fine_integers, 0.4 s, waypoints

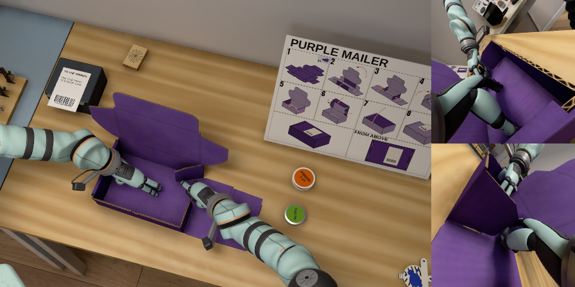R 526 -113 1, 20 14 -97, 48 85 22, 0, tips 28 66 79, 24 93 101, 5 34 54. L 497 39 13, 8 -2 -100, -3 100 -2, 81, tips 13 9 103, 18 -89 104, 4 -90 105. Base. Camera 132 -304 1346, 37 14 -92, 32 -95 -1
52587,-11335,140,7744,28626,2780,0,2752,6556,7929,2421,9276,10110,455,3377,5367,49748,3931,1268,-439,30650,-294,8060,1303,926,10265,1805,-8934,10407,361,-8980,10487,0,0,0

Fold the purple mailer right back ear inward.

51280,-15843,493,4944,30131,2510,0,2797,6563,7955,2415,9216,10216,455,3378,5357,49768,4056,264,-499,30716,-135,7124,1475,539,10352,1797,-8853,10442,246,-8675,10654,-3,5,1
